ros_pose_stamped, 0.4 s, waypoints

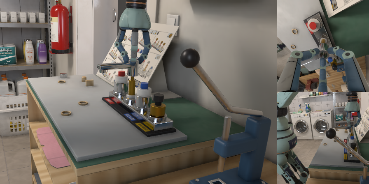R 596 -101 170, -2 -2 -100, 62 -78 1, 25, tips 0 -19 145, 19 11 146, -18 10 146. Base. Camera 239 -889 325, 42 86 -28, 91 -42 5
pose: {position: {x: 0.5962, y: -0.1006, z: 0.1698}, orientation: {x: 0.944, y: 0.330, z: -0.015, w: 0.008}}
gripper: {position: 0.0255}
thumb: {thumb_x: 0.0000, thumb_y: -0.0192, thumb_z: 0.1449}
index: {index_x: 0.0194, index_y: 0.0112, index_z: 0.1457}
middle: {middle_x: -0.0178, middle_y: 0.0102, middle_z: 0.1456}
base: {forward: 0.0000, left: 0.0000, turn_left: 0.000}

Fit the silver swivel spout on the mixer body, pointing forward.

pose: {position: {x: 0.5956, y: -0.1001, z: 0.1499}, orientation: {x: 0.944, y: 0.331, z: -0.014, w: 0.010}}
gripper: {position: 0.0106}
thumb: {thumb_x: 0.0000, thumb_y: 0.0078, thumb_z: 0.1289}
index: {index_x: -0.0194, index_y: -0.0093, index_z: 0.1147}
middle: {middle_x: 0.0210, middle_y: -0.0071, middle_z: 0.1155}
base: {forward: -0.0005, left: -0.0001, turn_left: 0.000}
